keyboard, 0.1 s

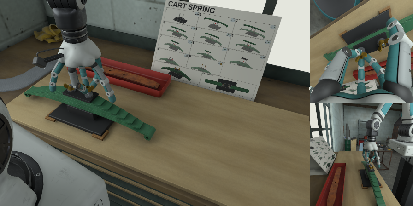R -188 402 522, 0 100 0, 24 0 97, 12, tips 0 -12 146, 90 -29 145, 8 12 146, -10 13 146, -89 -29 145. Base. Camera 546, 1 66 75, 100 -2 0

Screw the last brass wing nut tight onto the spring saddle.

> d1 s1 x12
